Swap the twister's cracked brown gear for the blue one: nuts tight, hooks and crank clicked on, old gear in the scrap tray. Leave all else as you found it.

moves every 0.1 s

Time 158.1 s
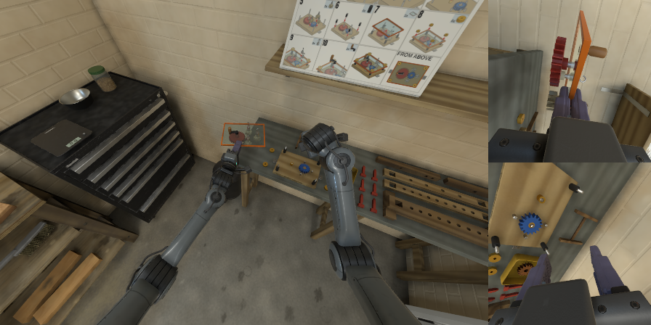C556 R568633357525581553469455584059e575634255 L495649377530500595500400500006e437644245 E500556

L502498499
L515498493501503500500
L530499486501506499500
L540498482502507499500
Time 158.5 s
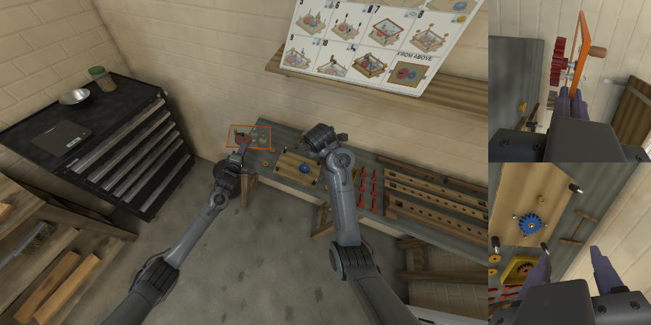C556 R568633357525581553469455584059e575634255 L504649373536500593500400500006e439644244 E500556

L543498480502507500500
L543498480501508500500e510501498
L543499480501508499500e509500499
L543498480502508499500
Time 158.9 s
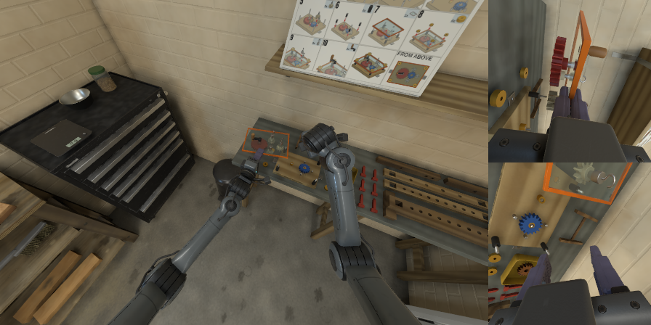C556 R568633357525581553469455584059e575634255 L523649364546500589500400500006e443645242 E500556

L545499479501508499500
L544499479501508499500
L540498481501508499500
L524498488
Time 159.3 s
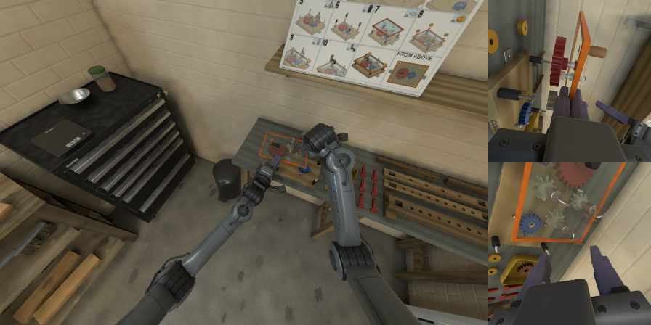C556 R568633357525581553469455584059e575634255 L541649355557500582500400500006e450645241 E500556

hold
L500499500
hold
hold
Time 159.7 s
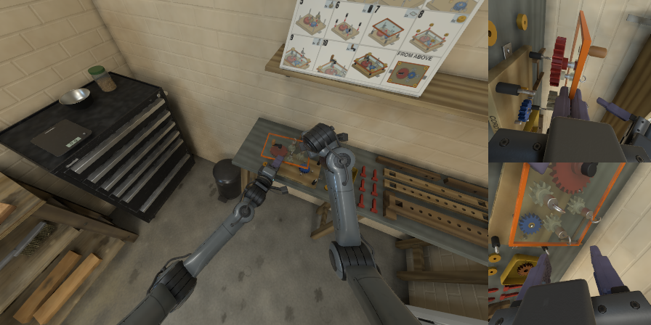C556 R568633357525581553469455584059e575634255 L541649355556500583500400500006e451645241 E500556

L519498492501504499500
L536500483501507499500e512496503
L541507480502507499500
L531516485501505500500
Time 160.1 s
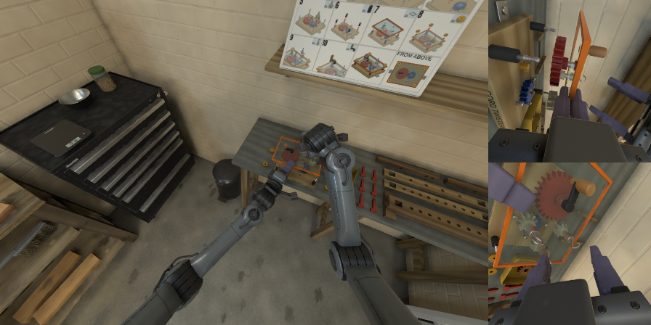C556 R568633357525581553469455584059e575634255 L555652348563500577500400500006e456643242 E500556

L517520491501503500500
L506518497501502499500
L500512500
hold
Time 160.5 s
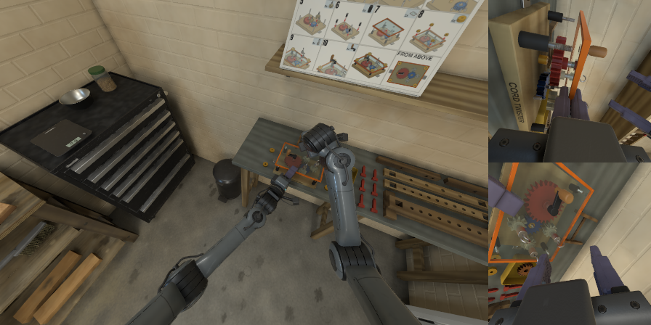C556 R568633357525581553469455584059e575634255 L558659346565500576500400500006e460642241 E500556

hold
L500501501
L500504501502499499500
L500505501
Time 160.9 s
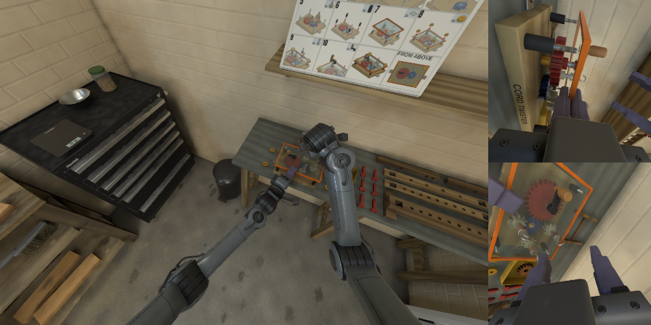C556 R568633357525581553469455584059e575634255 L558660347565499576500400499006e460642241 E500556

L501504500
L500503501
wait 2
L500498500501500499500
hold
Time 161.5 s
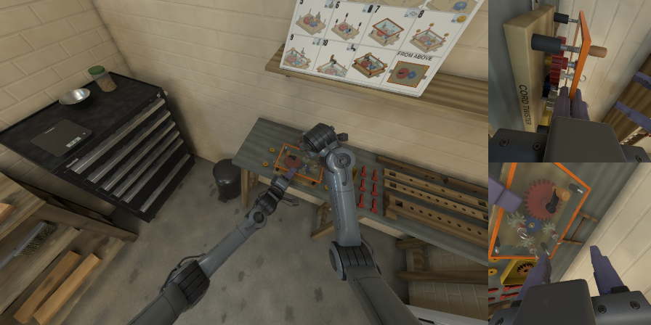C556 R568633357525581553469455584059e575634255 L558661347565499576500400499006e461642241 E500556

L500501500
L500503501
L500503501
L499504500500500499500
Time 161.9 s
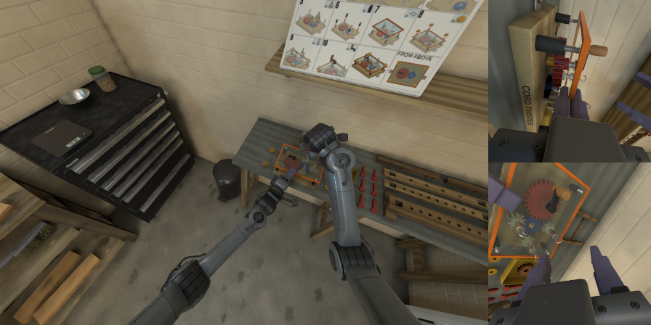C556 R568633357525581553469455584059e575634255 L558663347565499576499400499006e462642241 E500556

L500504500
L500504500
L500503500
hold
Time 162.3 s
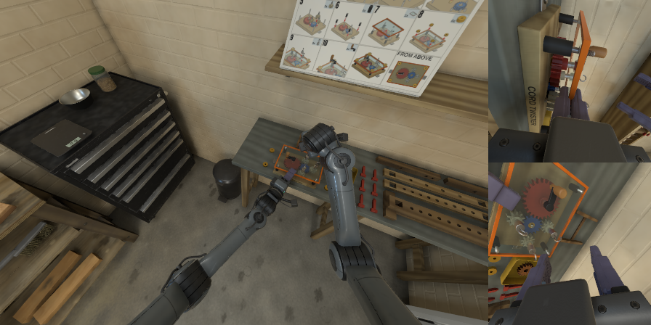C556 R568633357525581553469455584059e575634255 L558664347565497576498400499006e462641241 E500556

hold
hold
R493505503497507506469 L500497501
R486511507494514513500 L500494500
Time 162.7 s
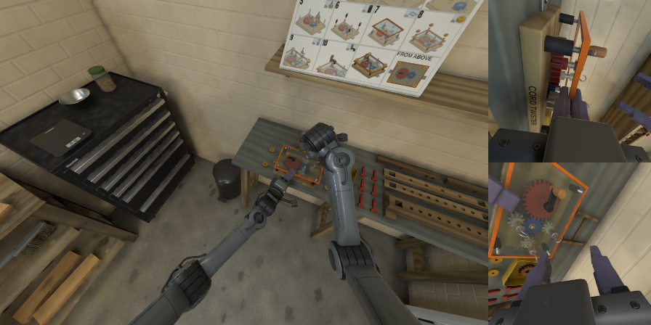C556 R567634357524583550475455586059e573634256 L558664347565498576498400499006e462642241 E500556

R480515510491520517500 L499490501
R478518510489524518500 L500489501
R476518510488527518500 L500492501
R477518509488526516500 L500496500
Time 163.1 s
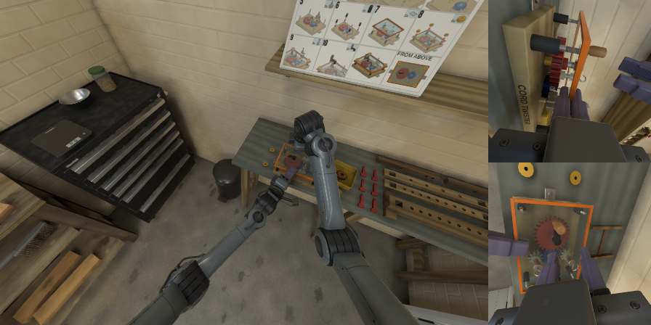C556 R557642362514595529517469593028e563626265 L558661347565500576500400500006e461642241 E500556

R484520507492518510500
R492521504496510505500
R498519501498504502500 L501499500
R500513500500500500490 L501500500
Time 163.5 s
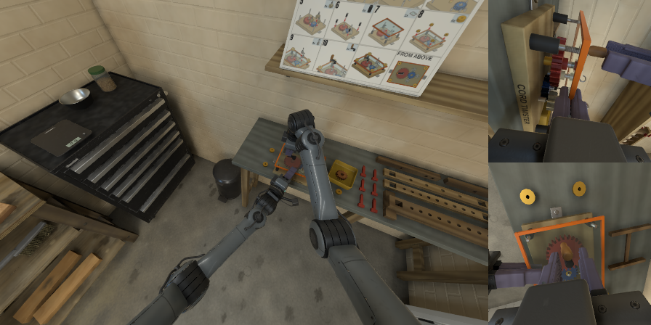C556 R553651364508598518538480590028e560622268 L558661347565499576499400500006e461642241 E500556

R500507499500497499500 L500500501
R499503498500495499500
R499501498500494499500
R499500497499494499500
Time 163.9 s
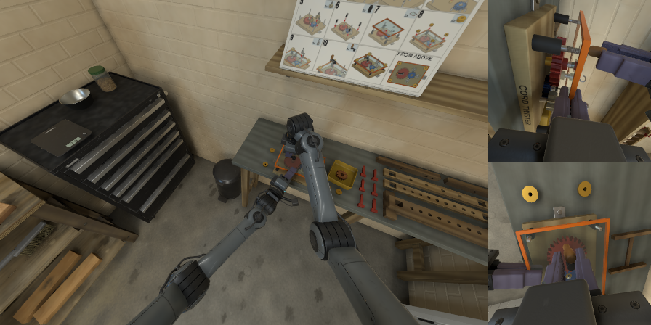C556 R552653363509598519532479593018e560624267 L558661347565499576499400500006e461642241 E500556

R499499496499493499500 L500499500
R500499496500493499500
R500500496499493498500
R500500497499495498500
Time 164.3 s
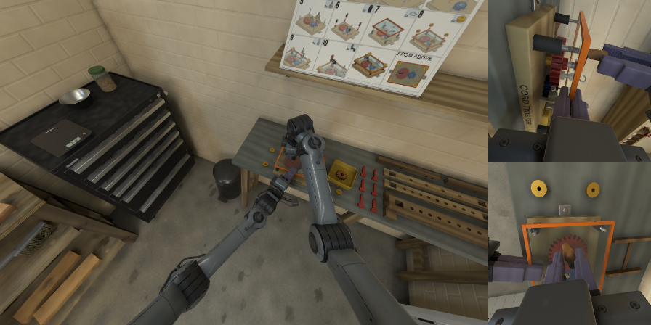C556 R552653361509598519521480596018e559625266 L558662347565499576499400500006e461642241 E500556

R500500501500500500500
R501500504501506501500
R501500505501508502500
R501500505501508502500 L500499500
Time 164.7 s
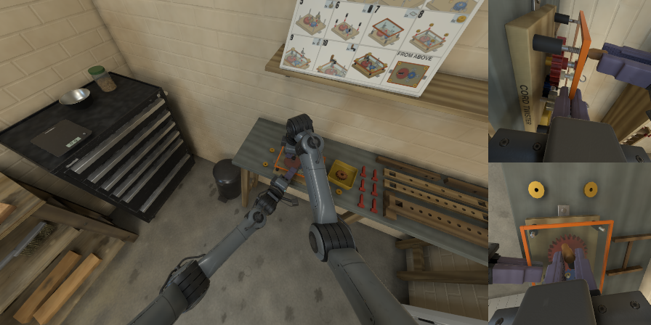C556 R552653362509598519527479594018e560625266 L558662347565499576499400500006e461642241 E500556

R501500505501508501500
R501499505500507501500 L500500500
R502499504500506501500
R502499504501506501500
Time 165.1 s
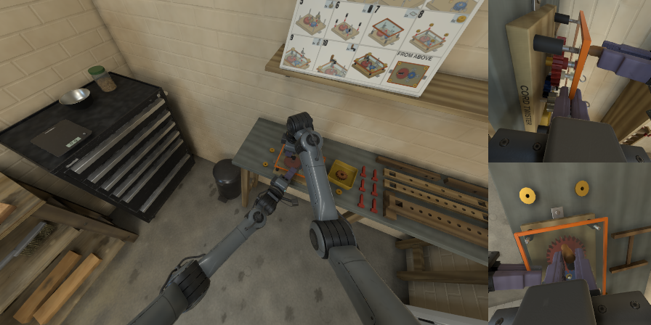C556 R553653364509598518537480591018e560623268 L558662347565499576499400499006e461642241 E500556

R502500503501507502500
R502500504501507502500
R502500504501507501500
R502500503501506500500 L500500500
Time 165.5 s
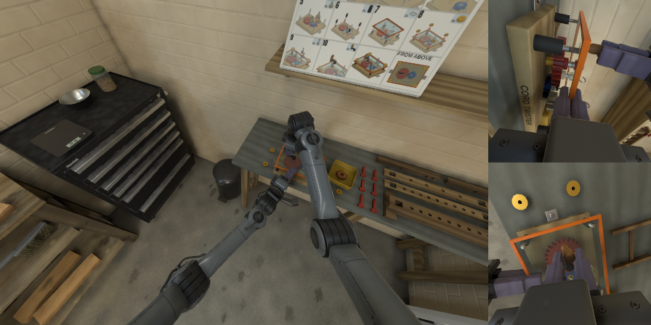C556 R554653365509598519547480586018e560622268 L558662347565499576499400499006e461642241 E500556

R501500501500502500500 L500501500
R500499499500498500510 L500502500
R499495499500497500500 L500503500
R499491499 L500503500
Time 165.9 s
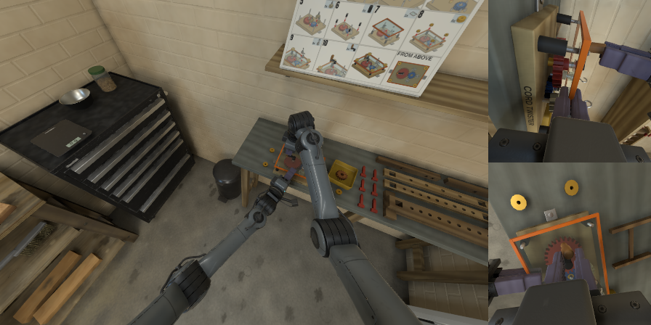C556 R554652365509598519547479586018e560622268 L558663347565499576499400499006e462642241 E500556

R499486500500499499500 L500503500
R500485500 L500504500
R500490500
hold
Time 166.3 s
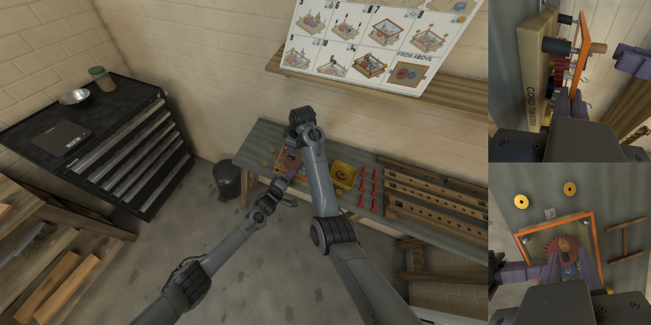C556 R554647365509598519546479586028e560620269 L558664347565497576498400498006e462642241 E500556

R500500500
hold
R500500500500501501500
R500501500500505501500 L500499500
R500503500501509502500 L500495500
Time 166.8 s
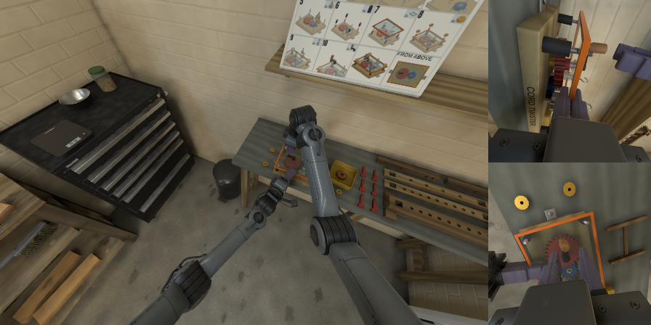C556 R553647365509598518549480585028e560620270 L558663347565498576498400499006e462642241 E500556

R500506500 L500492500
R500509500500502500500 L500490500
R500510500 L500493500
R500509500
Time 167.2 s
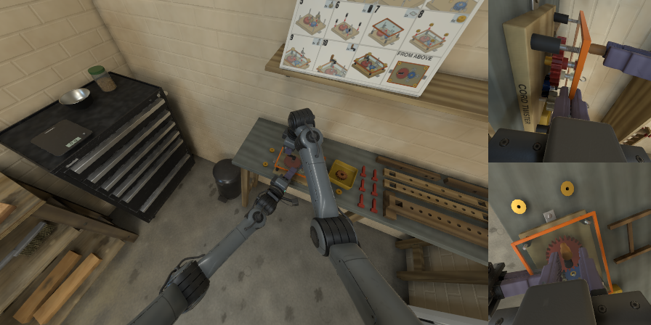C556 R553650365509598518554480582028e560621269 L558661347565500576500400500006e461642241 E500556

R501507500 L500499501
R501505501500501500490 L500501501
R501503502500503501500
R501501503501505501500
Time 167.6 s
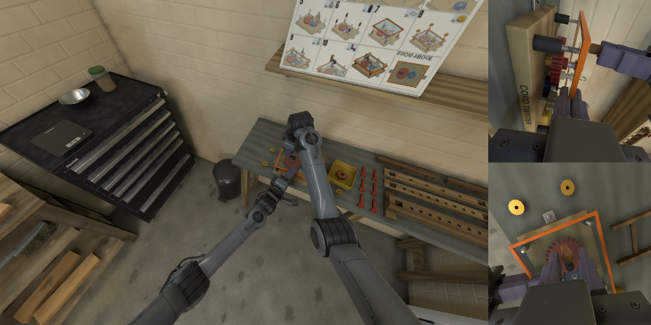C556 R554653365509598518556480581024e560621269 L558662347565499576499400500006e461642241 E500556

R502500503501506501500 L500499500
R503500503501506501500
R503500503501506501500
R503500503500506501500
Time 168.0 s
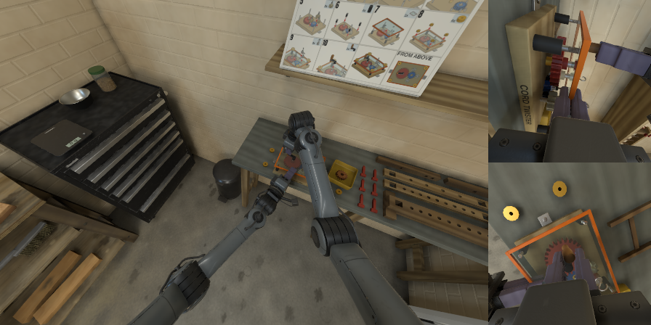C556 R555653367509598519563480575018e561621269 L558662347565499576499400500006e461642241 E500556

R503500503500507502500
R502499502501506501500 L500499501
R500499500500500500500
R498500498500494499500 L500499500
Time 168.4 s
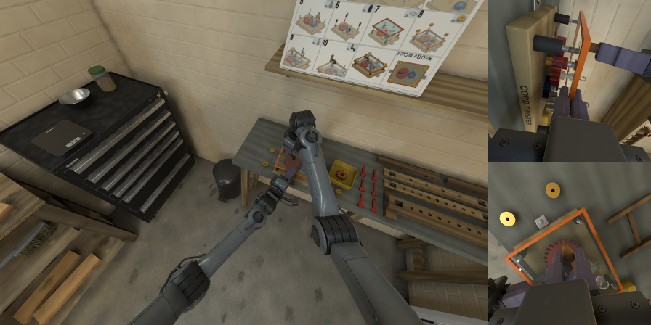C556 R555653367509598518568481571018e561620270 L558662347565499576499400499006e461642241 E500556

R496500497500492498500
R496500497499492498500 L500500500
R497500497499492499500
R498500497499493499500
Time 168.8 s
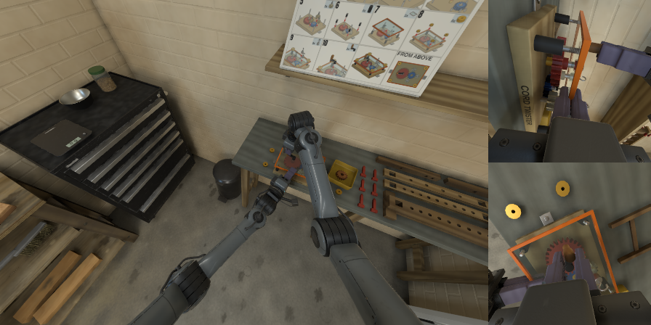C556 R554653366509598519558480579018e560621269 L558662347565499576499400499006e462642241 E500556

R498500497499494499500
R498500497500493499500
R498500497500493499500
R498500497499494499500 L500500500
